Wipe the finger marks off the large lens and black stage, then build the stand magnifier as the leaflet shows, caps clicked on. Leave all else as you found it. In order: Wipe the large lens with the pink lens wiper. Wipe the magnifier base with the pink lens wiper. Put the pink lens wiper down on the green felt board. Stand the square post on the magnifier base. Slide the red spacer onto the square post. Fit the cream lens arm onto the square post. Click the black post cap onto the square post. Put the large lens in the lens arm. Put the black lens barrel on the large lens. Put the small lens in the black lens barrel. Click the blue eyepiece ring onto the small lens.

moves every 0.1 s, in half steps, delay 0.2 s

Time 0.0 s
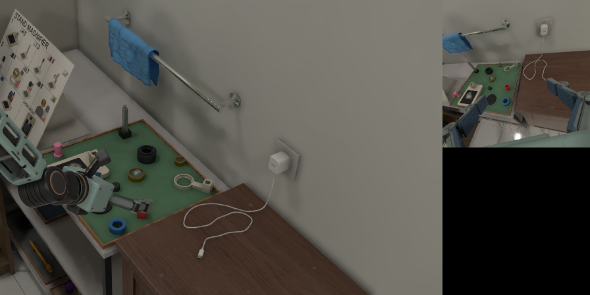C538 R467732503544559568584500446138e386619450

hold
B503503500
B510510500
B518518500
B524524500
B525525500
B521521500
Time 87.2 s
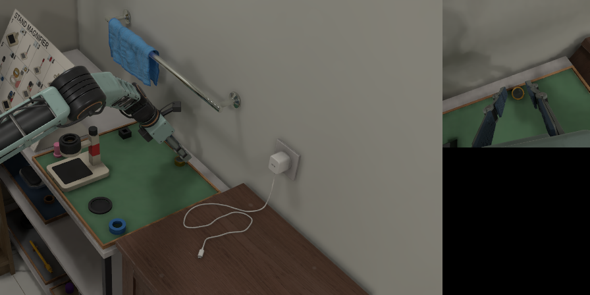C538 R496783610549581531553500415050e441679517

hold
hold
R499510498500500500497
R499520498
R499528498
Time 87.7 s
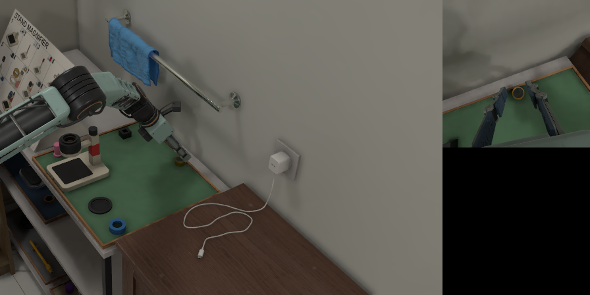C538 R496783610549581531553501415050e441679518

R500524500
R500514500
R500504500
hold
R500500500500500500480
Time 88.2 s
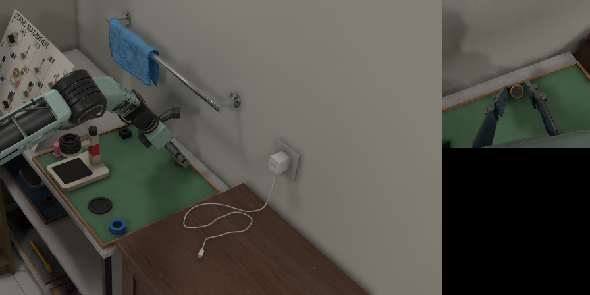C538 R496788610549581531553501415047e441682519

hold
hold
hold
hold
hold
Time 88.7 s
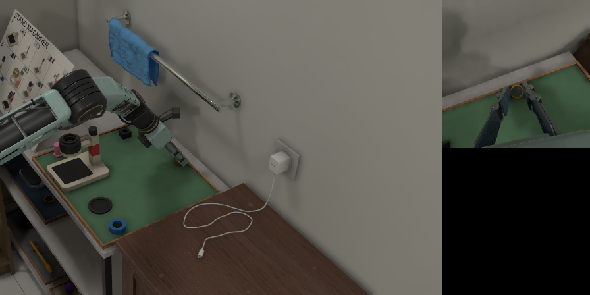C538 R496788610549581531553501415033e441682519

R502500499500500500493
R502500499500500500504
R500500500
hold
hold
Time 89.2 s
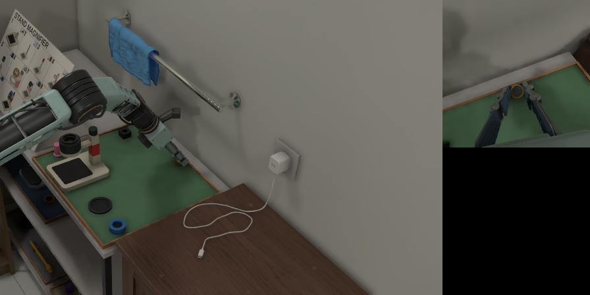C538 R496788610549581531553501415032e442682519

hold
hold
R500486500
R500468500
R496440498
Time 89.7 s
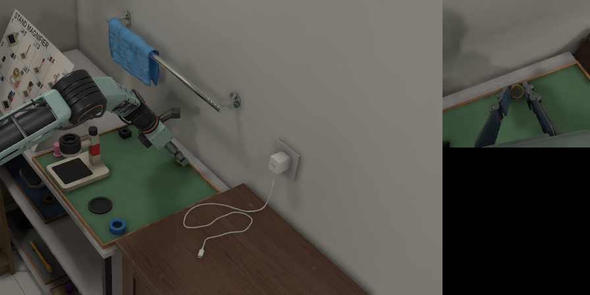C538 R496788610549581531553500415032e441682519

R490420495
R478404493500496500500
R463404487498494501500
R442414485500492500500
R426430479500490500500e476430460
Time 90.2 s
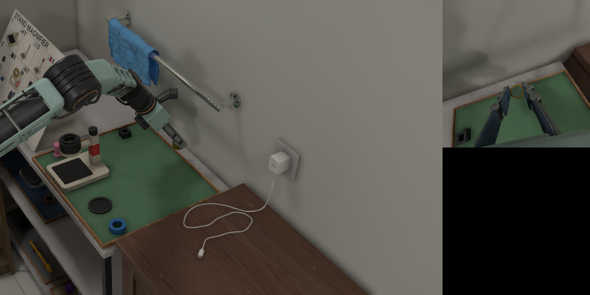C538 R492769609549581532554501416032e440671514

R414450474498488501500
R406466471498488501500
R401480472498486501500
R397486470498486501500
R397490467498486501500
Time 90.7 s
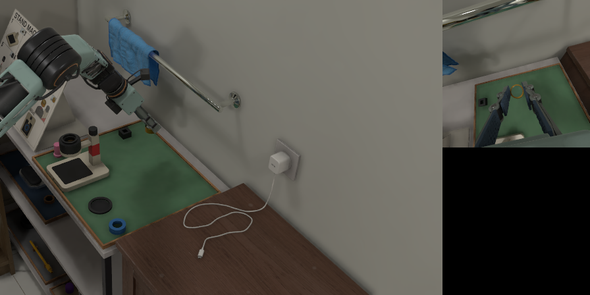C538 R470754602545581537562501422032e432651504

R397492470500486500500
R397492470500486500500
R397490470500486503500e462464480
R403490471500488503500e464470481
R414492474498488501500
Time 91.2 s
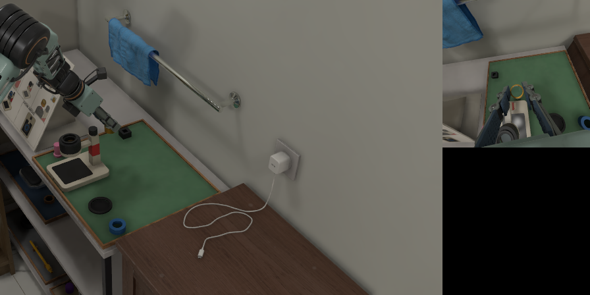C538 R443751594541581543572500431032e419638498

R433496481498490501500
R458498489498494501500
R482500494
R494500500
hold
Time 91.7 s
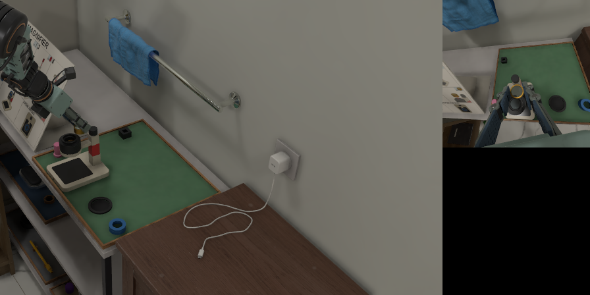C538 R425749588536581545578500437032e411632495

hold
hold
hold
hold
R493502498502500499500
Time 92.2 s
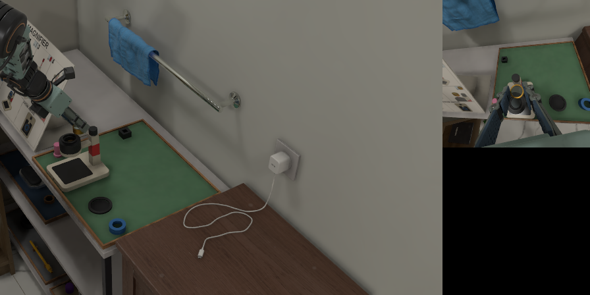C538 R425749588536581545578500437032e411632495

R486506496
R477510491502498496500
R472514490502500496500
R475512490503500497500
R483508493
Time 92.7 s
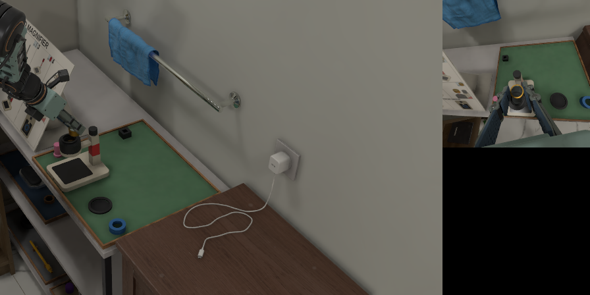C538 R421751587537580546578500438032e410632496

R492508497
R497508500500500500500
R500510500
R500510500
R500508500
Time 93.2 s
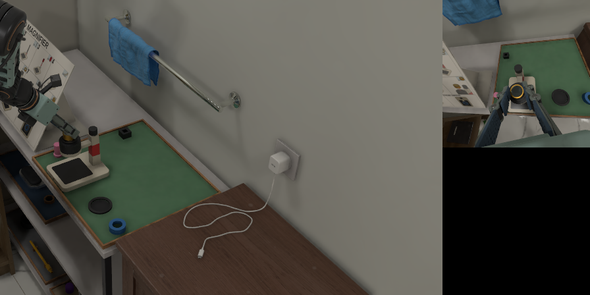C538 R418754586538579547578500437032e410632498

R500506500
R502508499
R502508499
R500506500
hold
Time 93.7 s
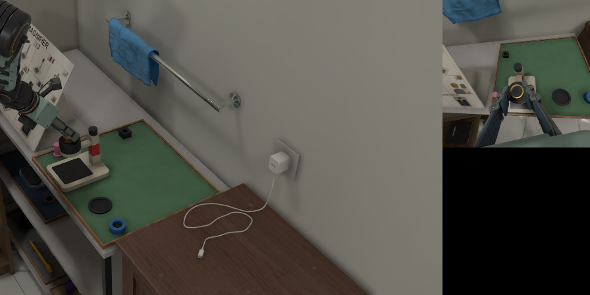C538 R418756586538579547578500437032e411634499

hold
hold
R500500500500500500512
hold
hold
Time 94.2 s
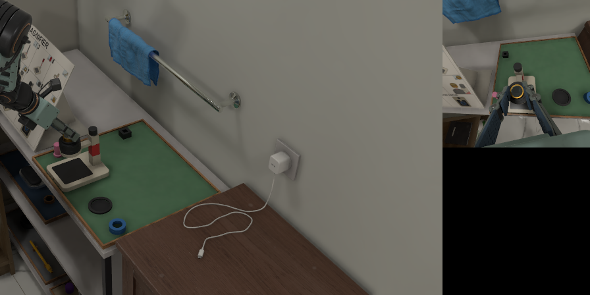C538 R418756586538579547578500437032e412634500

hold
R500498500
R500488500
R502472499
R511452488498508501500
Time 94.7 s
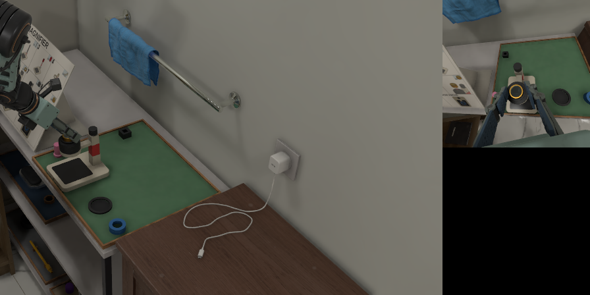C538 R418756586538579547578500437045e411634500

R523442475497516503503
R534458460497524503500
R543482449495532504500e484486472
R549496441495536504500e494492478
R551500440497536505504
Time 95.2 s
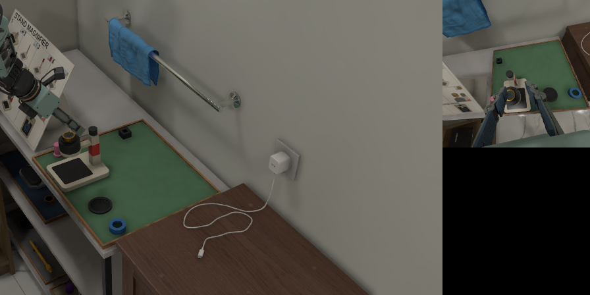C538 R424745579543581540569500427048e402627491

R551500440497538505500
R549502441497538505500
R549502441497536505500
R549504441497536505505
R549508441497536505500
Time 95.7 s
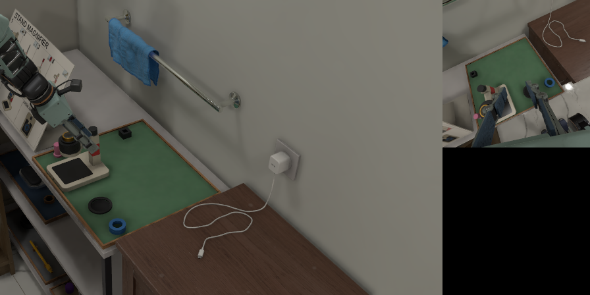C538 R437745563549584522540501408052e401625486

R548514442497536505500
R547524441497536505500
R545536442500534506504
R545556445500532506500e556526510
R539570453500530506500
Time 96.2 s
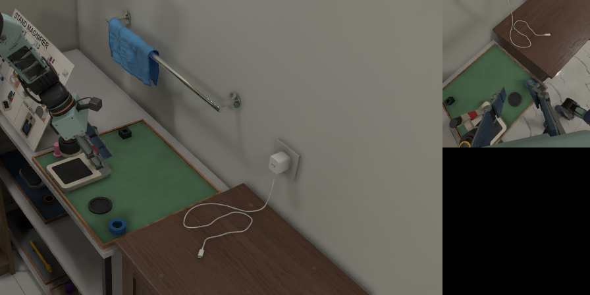C538 R450749547549587504508500400058e404625484

R531586465500524503500
R519594476500516500500
R509592486500508500500
R503582495
R499560498e539542527
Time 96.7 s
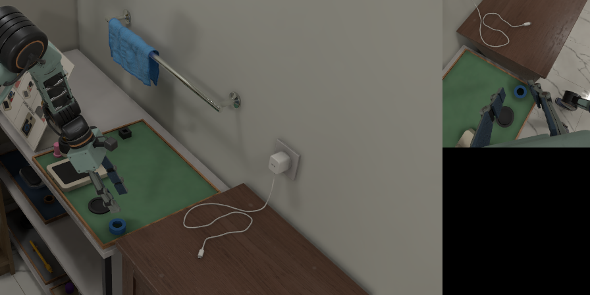C538 R458771537545589493486500401061e420635490

R497538500
R500518500
hold
hold
hold
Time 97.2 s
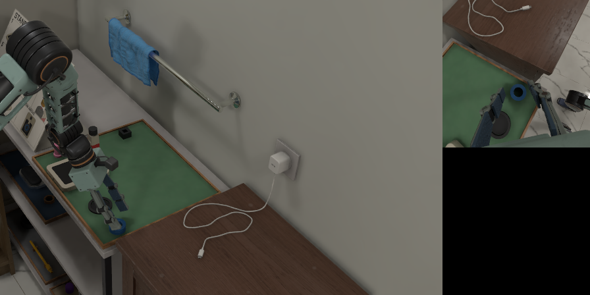C538 R459783537545589493485500401061e429645497

hold
hold
hold
R499506498
R499512498500500500497
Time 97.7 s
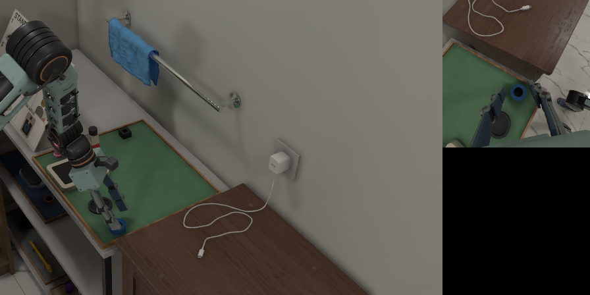C538 R459782537545589494485500401060e429645497

R497524500
R497530500
R497526500
R500516500
R500508500
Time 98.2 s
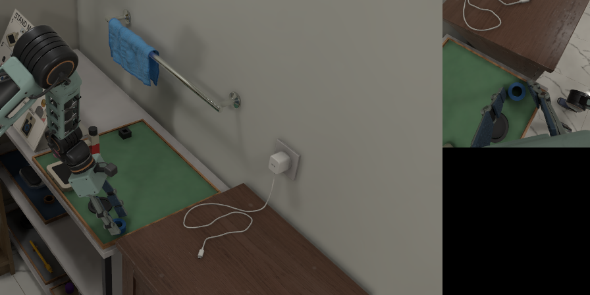C538 R458788537545589493485500401058e431648499

hold
hold
R502500499500500500479
hold
R500500500
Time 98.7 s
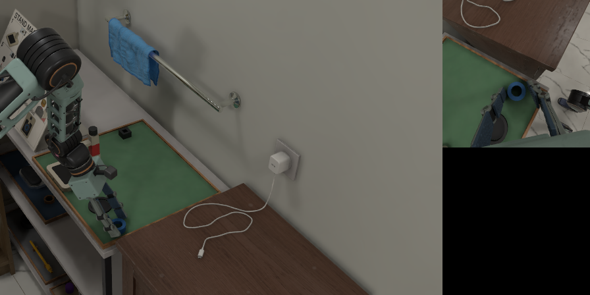C538 R458789537545589494485500401057e433650501

hold
hold
hold
R500500500500500500490
hold
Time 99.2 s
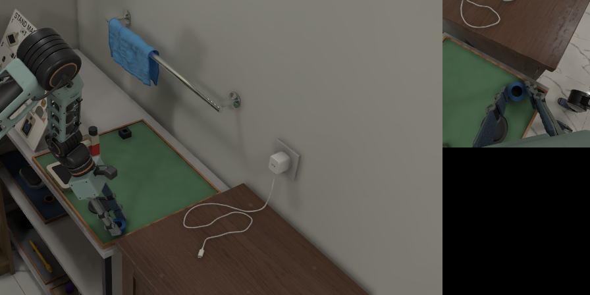C538 R458789537545589493485500401044e433650501

hold
hold
hold
R500488500
R500472500
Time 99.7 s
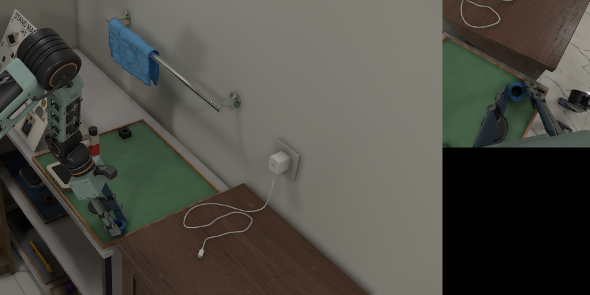C538 R458789537545589493485500401044e433650501

R497448503500498500500
R492428507500496500500
R483416517500490500500
R475416529498484501500
R463426543498476501500e452460473
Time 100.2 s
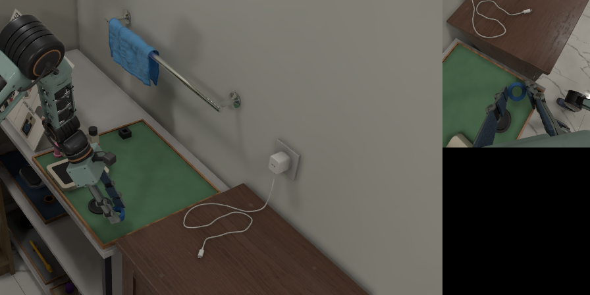C538 R457776538545589495488501401044e426642496

R454440553500470500500
R449454560500466500500
R448466562500466500500
R448474562500466500500
R443478563501464502500
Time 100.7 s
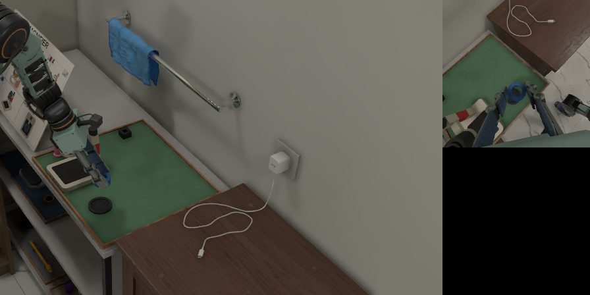C538 R445759551545589506514500401044e413631490

R445478561501464502500
R448476562501464502500e496500501
R446476563501464502500
R448478562500464500500
R448480559502466499500
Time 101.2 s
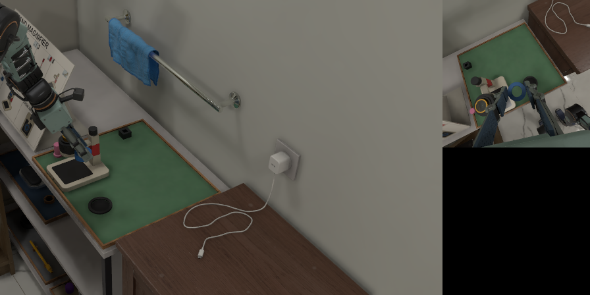C538 R430753568540589521546500411044e409629491

R451480556501468502500
R462484541501476502500
R477490525501486502500
R489496512
R498498504500498500500
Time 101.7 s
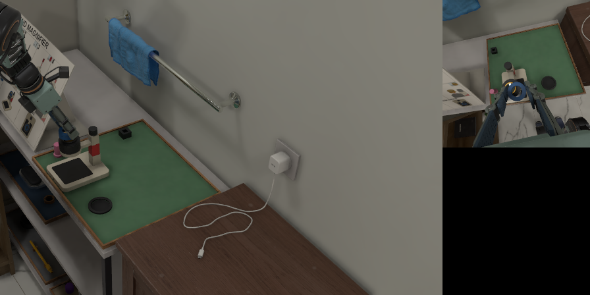C538 R418748581533589531568500427044e409630493

hold
hold
hold
hold
hold
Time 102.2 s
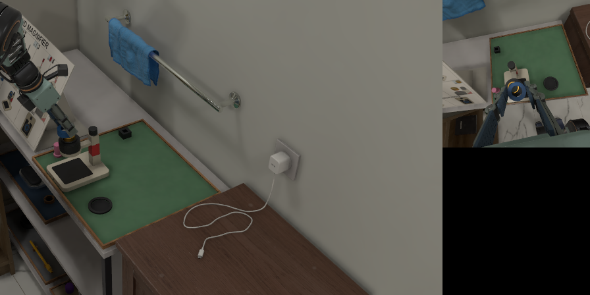C538 R418747582533589532569500428044e409630494

R501506507502500499500
R502512517503500497500
R503516521505500496500
R503514519
R501512513
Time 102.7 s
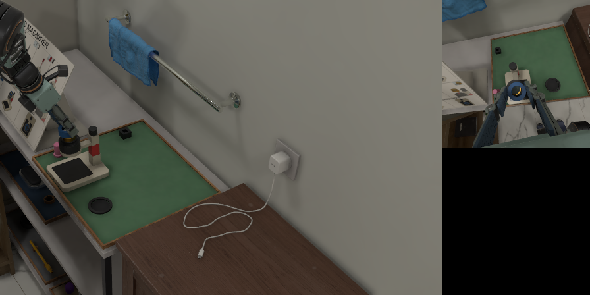C538 R418749585534588533569500428044e410631495

R501510504502500499500
R500512500
R499512498
R499514498
R500510500
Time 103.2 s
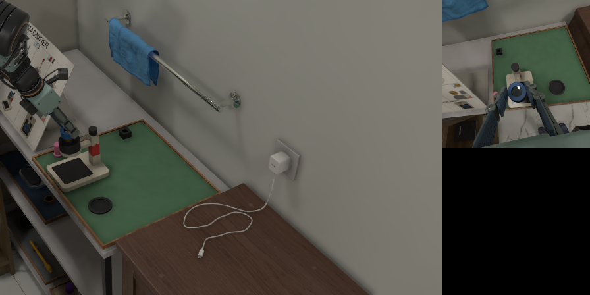C538 R418752587535587534569501428044e411633499

R500508500
R500508500
hold
hold
hold
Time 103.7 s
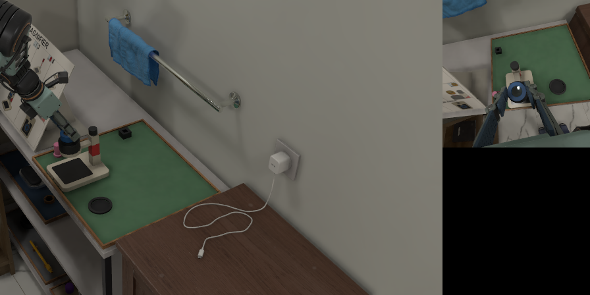C538 R418755587535587534569501428044e411634501

R502510499e511508504
R502516499
R503522500498500501500
R503528500
hold
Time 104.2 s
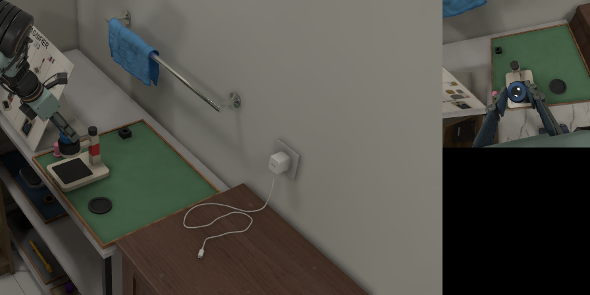C538 R418755587535587535569501428044e412635501

R505526503
hold
hold
R505514503
R505504503
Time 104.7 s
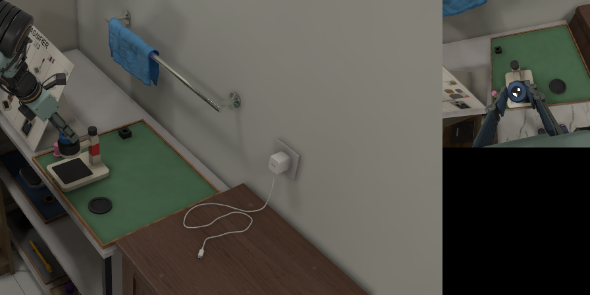C538 R417756586536587535569500428044e412635502

R505496503
R504492502
R503490500
R500490500
hold
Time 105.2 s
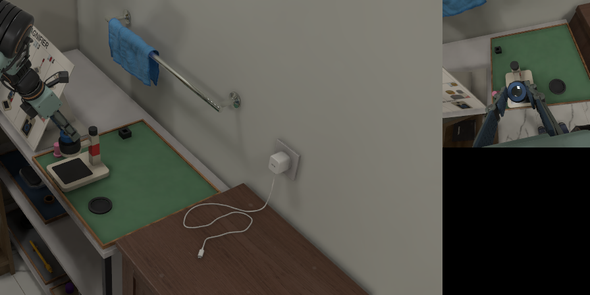C538 R418754587535587534569500428044e412635501

hold
hold
hold
hold
R500504500
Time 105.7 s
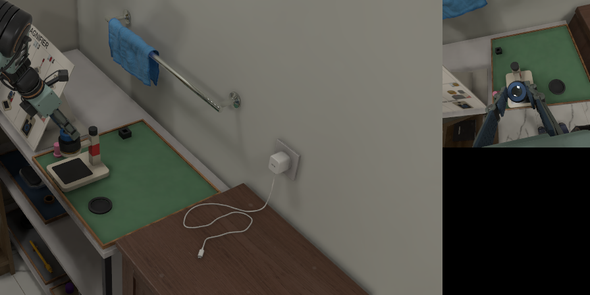C538 R418753587535587534569500428044e412634500

R500508500
R500510500
R500508500
hold
hold
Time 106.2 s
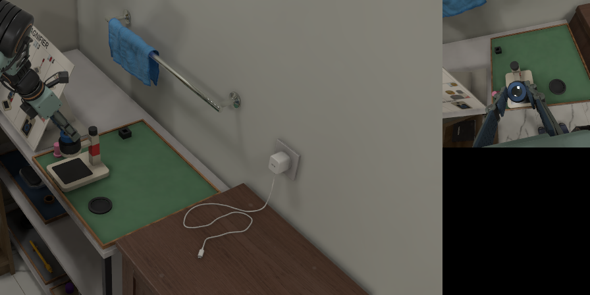C538 R418755587535587534569500428044e412635501

hold
hold
R500500500500500500511
hold
hold
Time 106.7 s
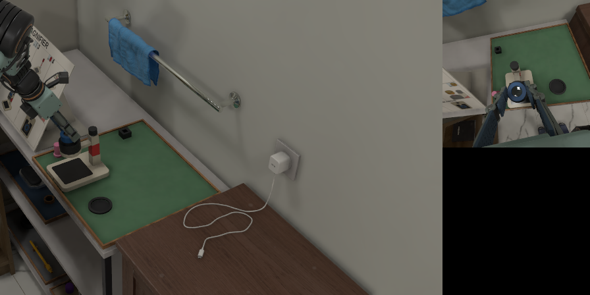C538 R418755587535587534569500428044e412635501

hold
R500498500
R500488500
R499474498500500500505
R493456492
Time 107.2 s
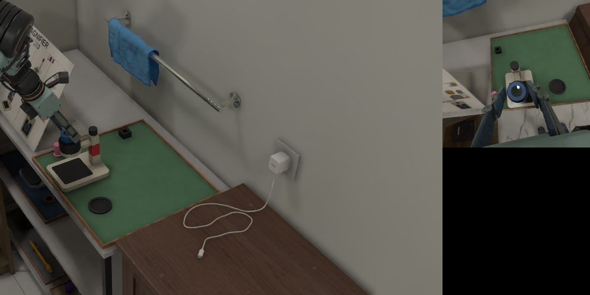C538 R418755587535587534569500428055e412635501

R487440485500500500511
R477430477
R473432475500500500505
R480450480
R487470488
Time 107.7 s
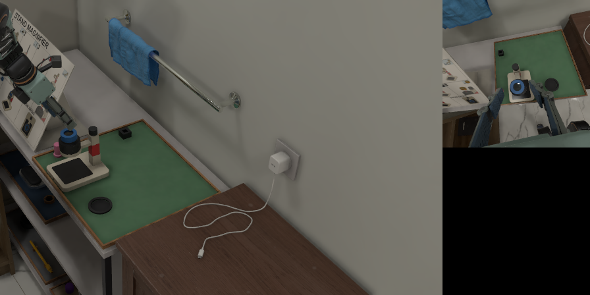C538 R414740583535587534570500428069e405628491

R495486494
hold
hold
hold
hold
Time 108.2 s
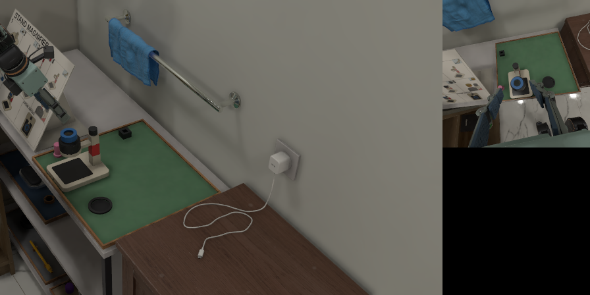C538 R412734581535587534569500428070e397624485

hold
hold
hold
hold
hold
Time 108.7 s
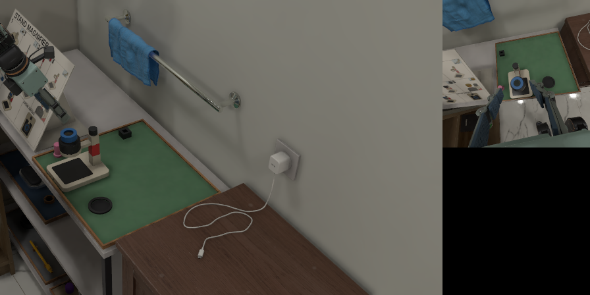C538 R412734581535587534569500428070e398624485

hold
hold
hold
hold
hold
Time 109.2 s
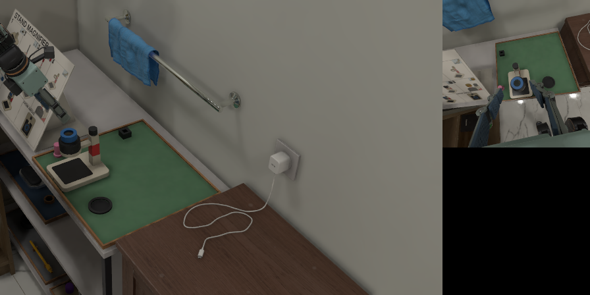C538 R412734581535587534569500428070e398624485

hold
hold
hold
hold
hold
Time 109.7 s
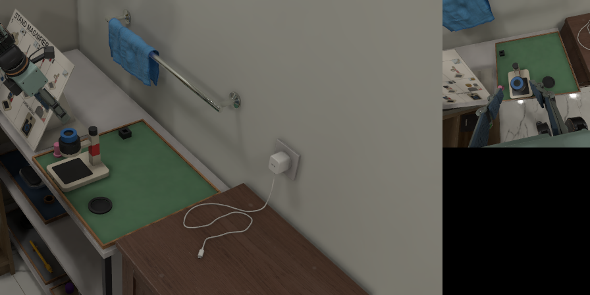C538 R412734581535587534569500428070e398624485

done
